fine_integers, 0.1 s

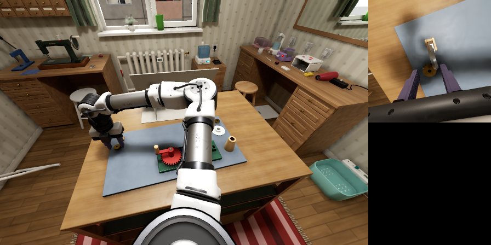R 626 305 37, 0 -1 -100, 16 -99 1, 44. Base. Head 0 44. Camera 252 0 543, 72 0 -70, 0 -100 0
62605,30488,3653,31238,2463,32,4394,0,0,0,-11,7705

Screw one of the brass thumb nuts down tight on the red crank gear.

62615,30519,2527,31245,2461,45,4394,15,-4,1,-17,7705
